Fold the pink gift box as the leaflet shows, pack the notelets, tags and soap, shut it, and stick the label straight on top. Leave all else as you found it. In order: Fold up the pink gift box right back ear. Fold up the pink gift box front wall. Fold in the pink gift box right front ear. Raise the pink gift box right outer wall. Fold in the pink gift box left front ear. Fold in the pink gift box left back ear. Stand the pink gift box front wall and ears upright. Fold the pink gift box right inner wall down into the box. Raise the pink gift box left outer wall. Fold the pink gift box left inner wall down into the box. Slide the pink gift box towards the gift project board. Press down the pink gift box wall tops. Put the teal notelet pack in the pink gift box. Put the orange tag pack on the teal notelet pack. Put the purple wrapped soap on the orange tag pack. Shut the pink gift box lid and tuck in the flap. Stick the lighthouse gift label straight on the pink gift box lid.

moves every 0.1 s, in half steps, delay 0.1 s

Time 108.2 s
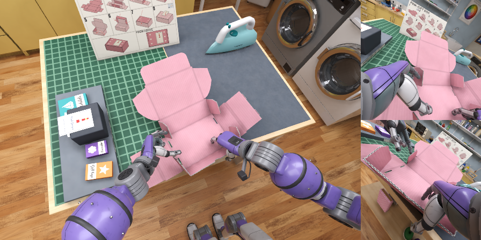C565 R549676299498600502439497579047t514504624i514589625m506544574r490540566e631647247 L501660301576556532550479416053t515499624i515406625m506456574r490460566e450593205

hold
hold
hold
L501504503500502500500
hold
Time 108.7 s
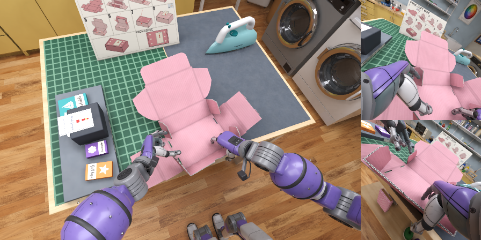C565 R549676299498600502439497579047t514504624i515589625m506544574r490540566e631647247 L501660301576556531550479416053t515499624i515406625m506456574r490460566e450593206

Ri502503499
Rt501500500
Ri502503500
Ri501497500 L496500503
R499510502494500495500i500490501 L475496515503498488500
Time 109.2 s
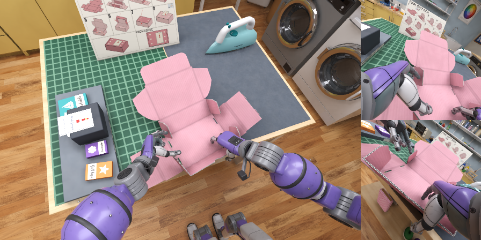C565 R549677299498600502439498579047t515504624i515590625m506544574r490540566e631647247 L501660301576556531550479416053t515499624i515406625m506456574r490460566e450593206

R496510505492500494500i500485501 L449490528509496476500
R495508506491498491500 L438490537514494467500
R498510504489498490500i500487500 L441494538516494463500
R499510502488500492500 L459506538517492460500e521552517
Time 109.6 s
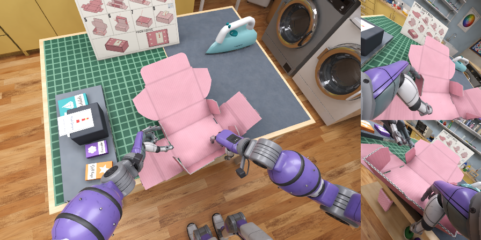C565 R548676301501600499438501579044t515504624i514583626m506544574r490540566e628646250 L492658307584540537548477415053t515499624i515406625m506456574r490460566e451595208

R499512502488502492500t500504501i501497500 L476518540519488456500
R498512504489500490500t500519499i502484498m500500498r500500498 L507526532516488463500
R498512504489500490500t502532496i504473494m500500497r500500497 L534524525513490473500
R498512504491500491500t502535493i504467491m500500497 L536516517510494485500
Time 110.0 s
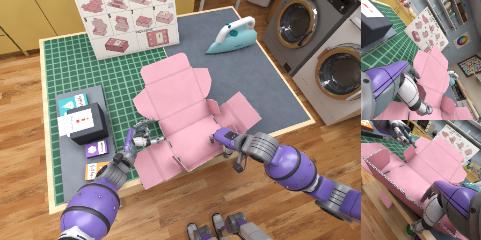C565 R547676301503600495439506579038t515509625i515580625m506544573r490540566e625646252 L488660314589513545547474415053t515499624i515406625m506456574r490460566e455606212

R498510504491500491500t502523495i503476493m500500497r500500497
R495502506492500494500t501519494i502483495m500500497r500500497
R495500506494500495500t500507498i500493500m500500497 L500500500
R495500506495500496500t500502500i500498501m500500497r500501497
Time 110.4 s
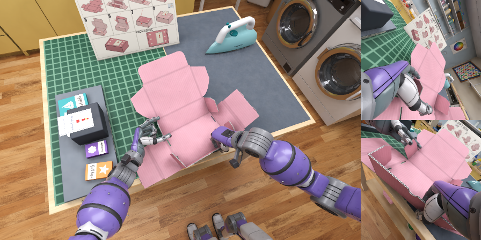C565 R547677302509599489439514578000t516537621i518551620m506544569r490540561e621645255 L493661316588505547547474415053t515499624i515406625m506456574r490460566e459611213

R496500503495500496500t500498501i500502502m500500497
Rt500496502i499506503m500500497r500501497
R499502502t499498501i499504502m500500497
Rt499498501i499503502m500501499r500501499
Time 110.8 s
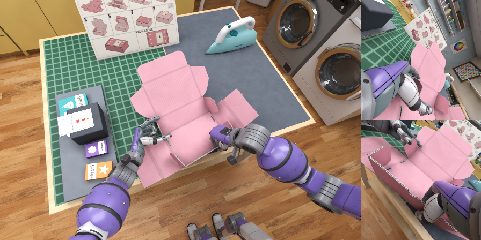C565 R546677303511599487440517578000t516534622i517553622m507544565r490541558e620645257 L493661316588505547547474416053t515499624i515406625m506456574r490460566e459611213

Rt499498501i499504502m500501501r500501501
Rt500499501m500500503r500500503
Rt501510498i501495499m500500504
R500500500t502523492i503484493m500500502
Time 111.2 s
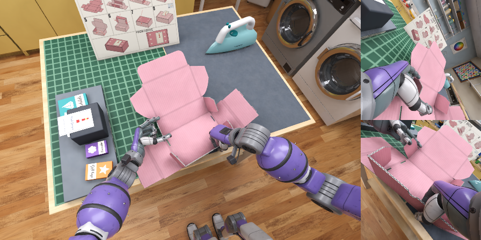C565 R546676303511599487440517578001t516533623i517553623m507544567r490542560e620645257 L493661316588505547547474416053t515499624i515406625m506456574r490460566e459611213

Rt503529487i505476487m500500499r500500498
R500496500t503524488i505477486m500500497
Rt502526488i505475486r500501497
Rm500500497
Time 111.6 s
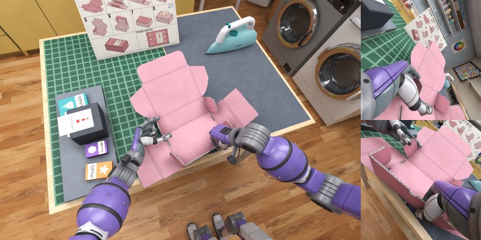C565 R546676303511599487440517578000t516538622i517550622m507544565r490542558e619645257 L493661316588505547547474416053t515499624i515406625m506456574r490460566e459611213

Rm500501498r500501498
hold
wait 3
R501502498
R503502493 L503500495
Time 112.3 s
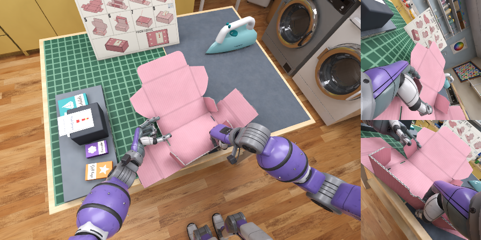C565 R546676303511599487440517578000t516537623i517550623m507545563r490543556e619645257 L493661316588505547547474416053t515499624i515406625m506456574r490460566e459611213

R504500487 L506500487
R507500481 L507500481
R507500481 L505502480
R504506487 L503500488
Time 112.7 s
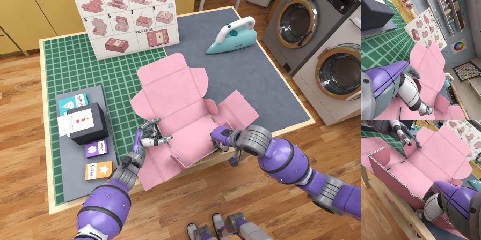C565 R547676301511599487440517578000t516537623i517550623m507545563r490543556e621645255 L494661314588505547547474416053t515499624i515406625m506456574r490460566e458611211

R500510496 L503500495
R500512500
R500512500
hold
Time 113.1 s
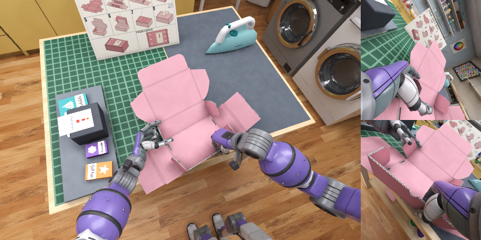C565 R548677299510599487440517578000t516537623i517549622m507545563r490543556e622646254 L494661312588505547547474416053t515499624i515406625m506456574r490460566e458611209

R502512501
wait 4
L499498502
hold
hold
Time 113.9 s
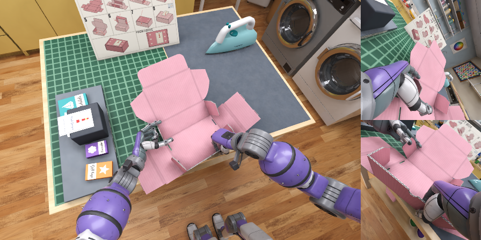C565 R547677299510599487440517578000t516537623i518549622m507545563r490543556e622646254 L494661312588505547547474416053t515499624i515406625m506456574r490460566e458611209

hold
L507492490500496500500
L515486478500492500500
L519486469
L520488468
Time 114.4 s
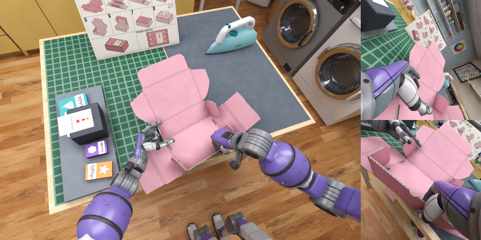C565 R547677299510599487440517578000t516537623i518549622m507545563r490543556e622646254 L496659309586505550550474417053t515499624i515406625m506456574r490460566e458611203

L521492466
L523498467i499501500
L524502465
L524506465
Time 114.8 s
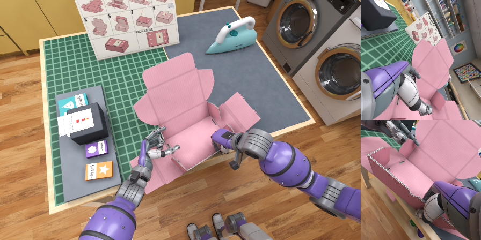C565 R547677299510599487440517578000t516537623i518549622m507545563r490543556e622646254 L500657303586505551550475417053t515499624i516406625m506456574r490460566e458611198

L523512467i498502500
L518514471
L510512483
L503508495i497499499
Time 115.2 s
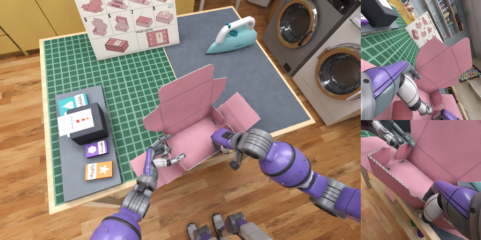C565 R547677299510599487440517578000t516537623i518549622m507545563r490543556e622646254 L505658295586505551550475417052t515499624i516409626m506456574r490460566e459612192

Li497498499
Li497497499
L500506500500500500500i497496499
L502514501509500504500
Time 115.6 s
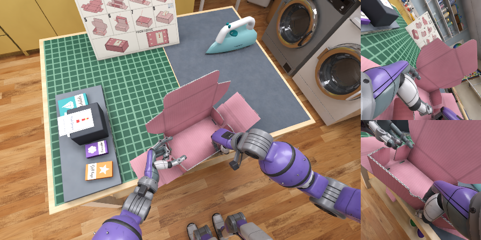C565 R547677299510599487440517578000t516537623i518549622m507545563r490543556e622646254 L505658295586505551550475417051t515499624i516410626m506456574r490460566e459612192

L503520499519500511500i497496499
L503524499527500518500
L500526500527500518500i496495499
L499522502517500510500
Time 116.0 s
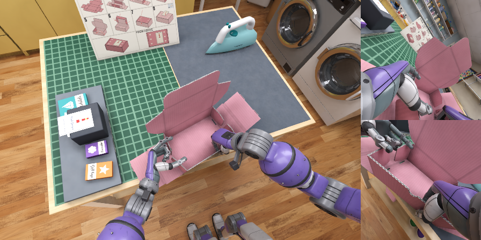C565 R547677299510599487440517578000t516537623i518549622m507545563r490543556e622646254 L506661295586505551552495415052t515499624i516408625m506456574r490460566e463618192

L499518502
L500518500t495500500i496497499
Lt493501500
Lt491501500i495498499
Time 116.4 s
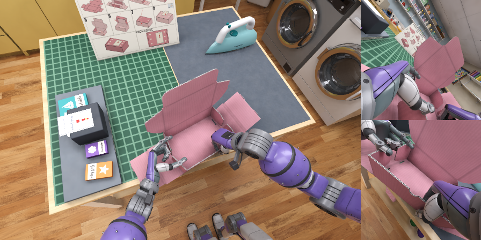C565 R547677299510599487440517578000t516537623i518549622m507545563r490543556e621645254 L506662295585505552552502415053t521499624i516406625m506456574r490460566e464619192

Lt490501500
Lt490501499
Lt489501499
Lt488501499i494499499
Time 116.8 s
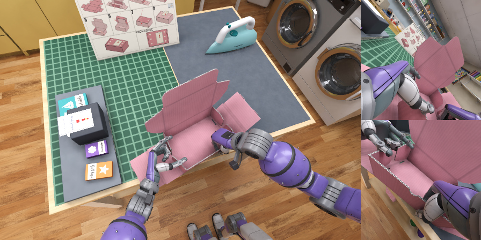C565 R547677299510599487440517578000t516537623i518549622m507545563r490543556e621646254 L506662295585505552552502415054t520499625i516406625m506456574r490460566e464619192

hold
L499516497t487501499
Li495499499
L501518498t487501498
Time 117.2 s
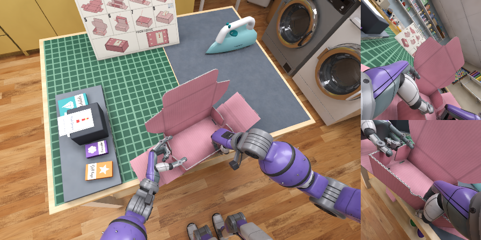C565 R547677299510599487440517578000t516537623i518549622m507545563r490543556e621646254 L505661295585505552552501414053t517499625i515406625m506456574r490460566e463619192

hold
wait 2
Lt487503498
hold
hold
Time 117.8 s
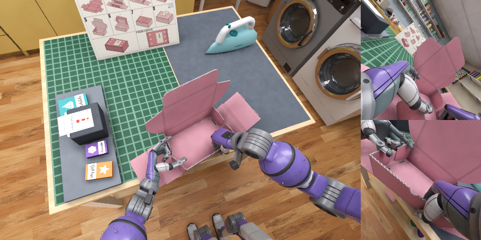C565 R547677299510599487440517578000t516537623i518549622m507545563r490543556e621646254 L506661295585505552552501414052t516499625i514407625m506456574r490460566e463619192

hold
Lt487504498i497499499
Lt487504497
Li497498499
Lt487503497
L502520496t487504498
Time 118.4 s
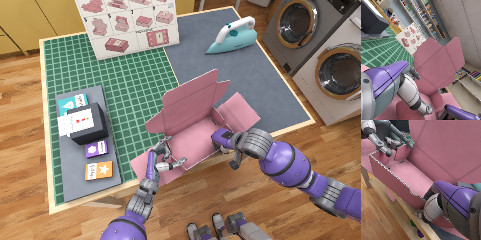C565 R547677299510599487440517578000t516537623i518549622m507545563r490543556e621646254 L505661295585505552552501414052t515499624i514408625m506456574r490460566e463619192

hold
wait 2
Li497497499
Lt486503498
hold
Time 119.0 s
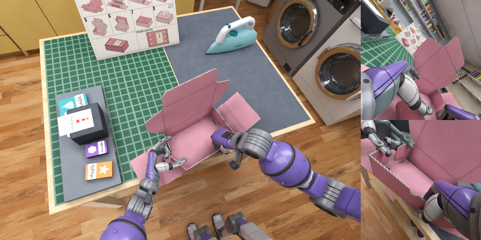C565 R547677299510599487440517578000t516537623i518549622m507545563r490543556e621646254 L505661295585505552552500414054t515500624i515406625m506456574r490460566e463618192

hold
Lt487502498i498498500
hold
Lt487501498
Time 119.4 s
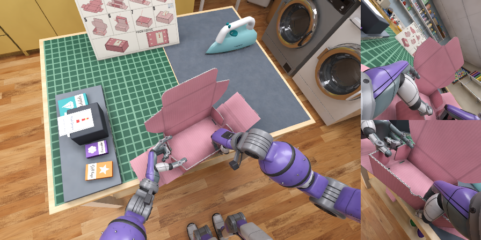C565 R547677299510599487440517578000t516537623i518549622m507545563r490543556e621646254 L505661295585505552552500414055t515501625i515405626m506456574r490460566e463618192

Li498500499
Li497500499
Lt487501497i497500499
hold
hold
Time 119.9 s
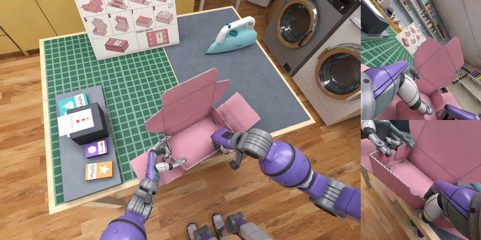C565 R547677299510599487440517578000t516537623i518549622m507545563r490543556e621646254 L505661295585505552552500414053t515499624i515407625m506456574r490460566e463618192

hold
Lt487504498
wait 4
Lt487502498
hold
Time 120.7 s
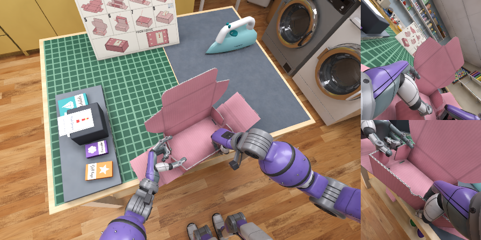C565 R547677299510599487440517578000t516537623i518549622m507545563r490543556e621646254 L505661295585505552552500414053t515499624i515407625m506456574r490460566e463618192

Li496499500
hold
hold
hold
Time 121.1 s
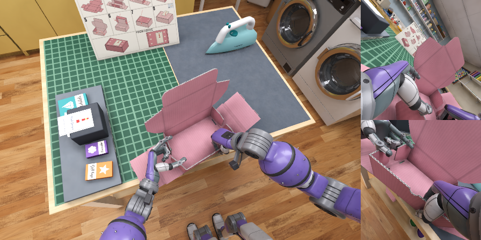C565 R547677299510599487440517578000t516537623i518549622m507545563r490543556e621646254 L505661295585505552552500414052t515499624i515407626m506456574r490460566e463618192

hold
hold
Li497499499
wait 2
Lt487502497
hold
L502520496
hold
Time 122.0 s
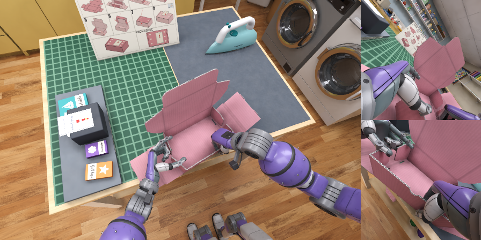C565 R547677299510599487440517578000t516537623i518549622m507545563r490543556e621646254 L505661295585505552552500414051t515497624i515407626m506456574r490460566e463618192

Lt488503498
hold
hold
hold
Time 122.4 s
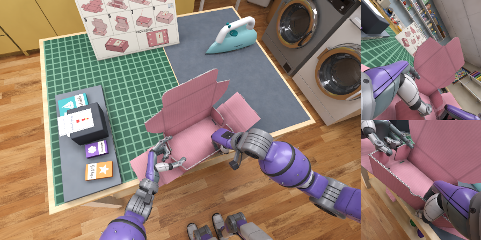C565 R547677299510599487440517578000t516537623i517549622m507545563r490543556e621646254 L505661295585505552552500414051t516497624i515407625m506456574r490460566e463618192

R501510498t501514495i503487494 Li498498499
R501506498t500499500i500499500 Lt487503498
R503502499i500501500 L501520498
R503500499t500499500i500501500
R502496501t500499500i500502500 Lt487503498
R500488500500498500500t500497500i500502500
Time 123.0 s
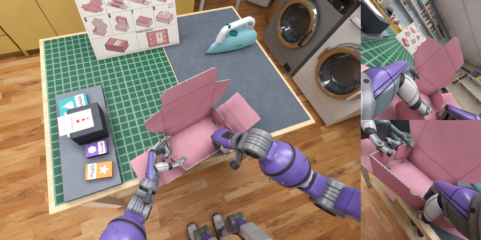C565 R548676299511598486440517578000t516535623i517552623m507545563r490543556e621646254 L505661295585505552552500414052t516498624i516407625m506456574r490460566e463618192

R501474498506494505500t500491501i499512501m500498503r500499504 Lt486504497
R504458495511488510500t499486501i498522501m500500504r500498506 Li496499499
R507442499515484514500t499482501i498524502m500500505r500498508
R508426506517484515500t499481500i499522501m500500504 Lt487503498
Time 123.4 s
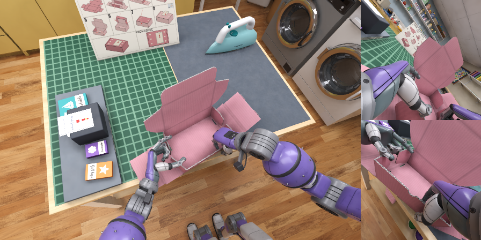C565 R548669299507599492435510575017t516524624i516568624m507544566r490541560e625645255 L505661295585505552552500414053t515499623i515406625m506456574r490460566e463618192

R507418519518484518500t500481501i500519501m499500506r500499504 Li497499500
R509414536517482519500t500486500i500513500m499499505r500500502 Lt487503498
R524430556514484518500m500499504
R539444572511488514500i500503500
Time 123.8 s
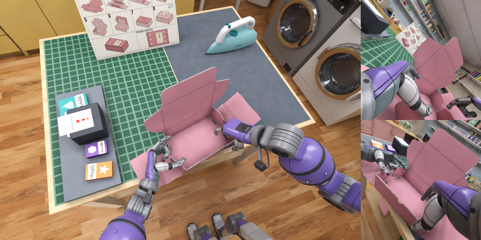C565 R550652304494600506426492566049t515503625i515590625m506544573r490540565e632642260 L505661295585505552552500414053t515499623i515406625m506456574r490460566e463618192

R546450580509488513500
R547450583509488513500 Lt487503498i497500500
R547452583509490513500
R541456580510490511500
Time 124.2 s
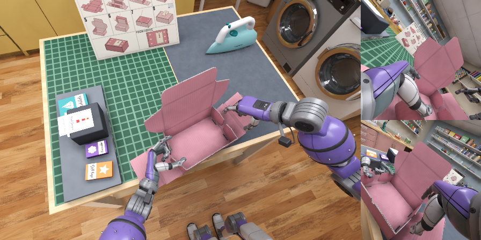C565 R558642319485598511422481560051t515501624i515592626m507543574r490540566e639637266 L505661295585505552552500414053t515500623i515406626m506456574r490460566e463618192

R513470579 Li497500499
R483486581
R460498578 Lt487503497
R456502572
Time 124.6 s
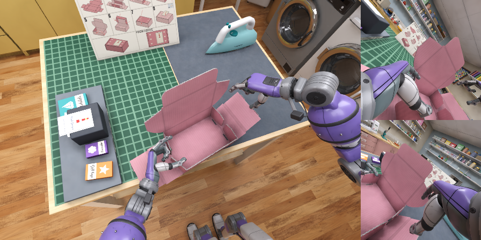C565 R560635338479597514420475555051t515501624i515592626m507543574r490540566e638630278 L505661295585505552552500414053t515500623i515408626m506456574r490460566e463618192

R470502543 Li497498499
R495502511502500501500
R534500472502492501500 Lt488503498
R569500449501484503500
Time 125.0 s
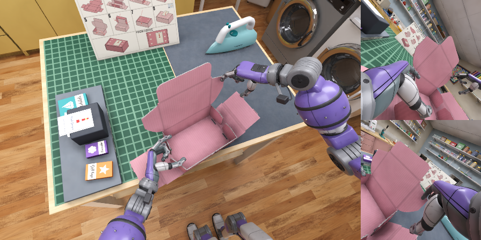C565 R556636344479597514420474554051t515501624i515591626m507543574r490540566e636629280 L505661296585505552552500414054t515500623i515406625m506456574r490460566e463618192

R589506454504470511500 Li496500500
R594512475506460520500
R595516488506454525500 Lt488503498
R592520493506454525500e545492466
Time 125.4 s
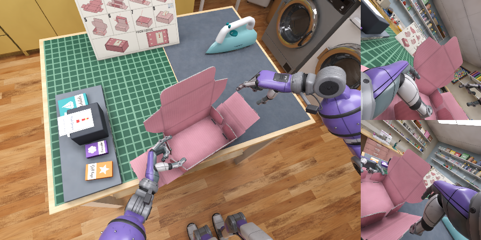C565 R574636336467594512413465534051t515501624i515592626m507543574r490540566e655627270 L505661295585505552552500414054t515501623i515407626m506456574r490460566e463618192

R585534499507460523500
R571552505507468519500 Lt489503498
R550576511503476512500
R531592513501484507500
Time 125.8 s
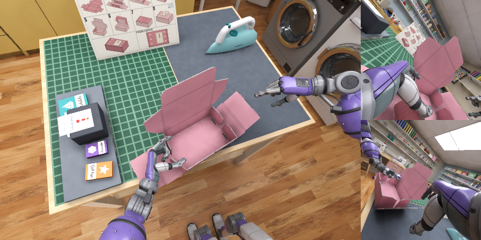C565 R590644336451587506414450509051t515501624i515592626m507543574r490540566e656628267 L505661295585505552552500414054t515501623i515407626m506456574r490460566e463618192

R496596498499492502500
R470586483
R471558482 Li497499499
Lt489504498
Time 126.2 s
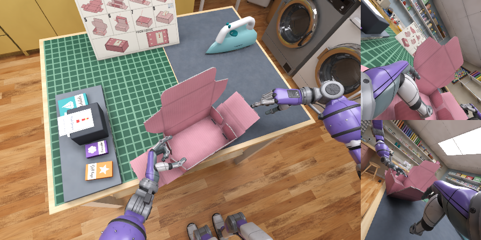C565 R588663335448586503414448504051t515501624i515592626m507543574r490540566e651632265 L505661295585505552552500414054t516501623i515407626m506456574r490460566e463618192

R499504502500500500500 Li497498499
hold
R499500502
hold
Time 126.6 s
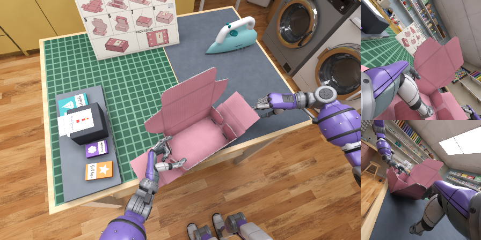C565 R588664334448586503414448504051t515501624i515592626m507543574r490540566e650632265 L505661295585505552552500414055t516502623i515408625m506456574r490460566e463618192

Li497497499
hold
R488496497500498500500t500507500i500495500
R469486491499494497500t500513500i500490500 Lt489504498
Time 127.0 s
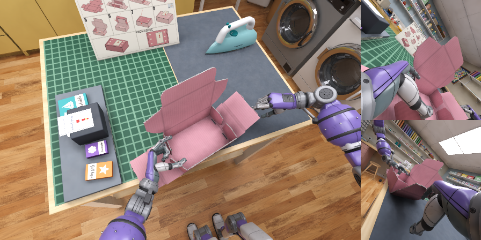C565 R588664334449586503414448504051t515501624i515592626m507543574r490540566e651632265 L505661295585505552552500414056t516502623i515407625m506456574r490460566e463618192

R453474486499490497500t500513500i500489500 Li496498499
R450464485499488497500t500505500i500494500
R449458482500484496500t500508500i500492500m500500499
R450462480500484496500t501521497i502480497m500500497r500500497
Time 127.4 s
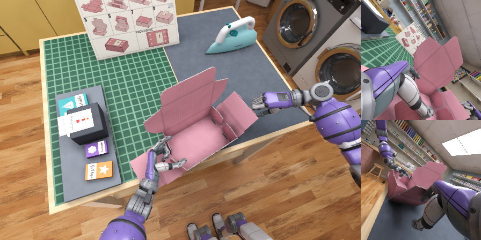C565 R579658331450587499413450498033t515514624i515581626m507543574r490540566e648632268 L505661295585505552552500414057t517503623i515406625m506456574r490460566e463618192

R446468478502482496500t502534492i503468492
R443476475501482498500t500496500i500504500m500500501r500500501
R444480478501484494500i498516503
R455484483502484487500i498522504
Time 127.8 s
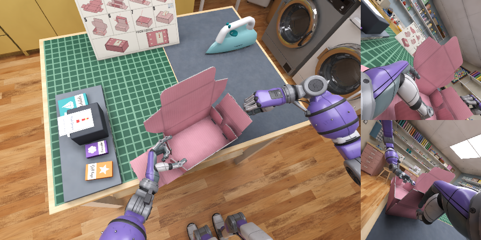C565 R567651326453588493413453487008t516531622i516564624m507543573r490540564e643631273 L505661295585505552552500414057t517504623i515406625m506456574r490460566e463618192

R461488488502484481500i499510501
R468494489503484479500 Lt489503497
R469498490506484478500i500503500
R471500491507484477500 Li496499500
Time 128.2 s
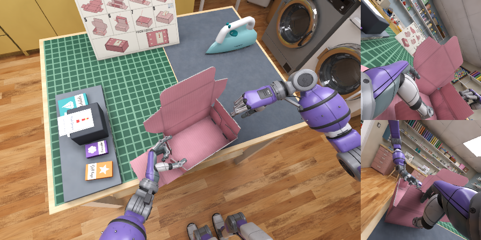C565 R560649323466594491410465475029t515517624i515578626m507543574r490540566e638628280 L505661295585505552552501414058t517504622i515406625m506456574r490460566e463618192

R473504491506484478500i500502500 Lt489503498
R473508491506484478500
R476512491507486481500 Lt493500501i498500500
R478516491508490484500 Lt497491503i500505500m500500499r500500499
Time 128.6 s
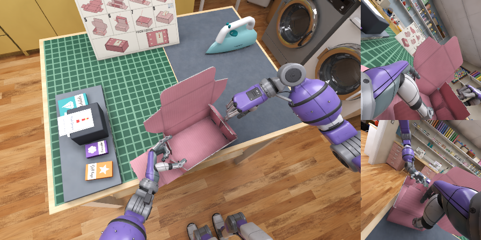C565 R556650321483598493409481464029t515516624i515576625m507543574r490540566e632625285 L505661295585505552552501414059t517505622i515406626m506456574r490460566e463618192

R480518490507492486500 Lt498485503i500511501m500500497r500500497
R484520492505494485500 Lt497480502i500515501
R485524495505494485500 Lt496488501i499510500m500500497r500500497
R487524496507492486500 Lt495497500i498501499m500500497r500500497
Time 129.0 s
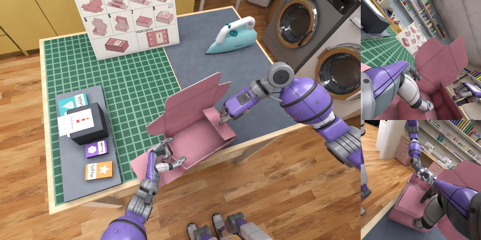C565 R553654319494600497409493458029t515516624i515577625m507543574r490540566e628624287 L505662295585506552552500414037t520489625i517419627m506456571r490460563e464619192

R490520497505494489500i501503500 Lt495504500i498495499m500500497
R496512498503498495500 Lt495506499i498493499m500500497r500500497
Lt495506500i498493500m500500497r500499498
Ri500502500 Lt495506499i498493499m500500499r500499500
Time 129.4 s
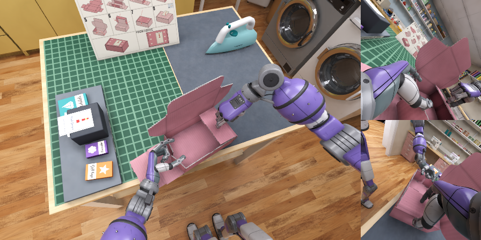C565 R551656319500600500411500455029t515516624i515578625m507543574r490540566e626623288 L505662295585505552552501415040t520491625i517417626m506456568r490460560e464619192

Li498493499m500500502
Lt495505499m500500503r500500503
Li498494499m500500503
Ri500501500 Lt495505500m500500503r500501503
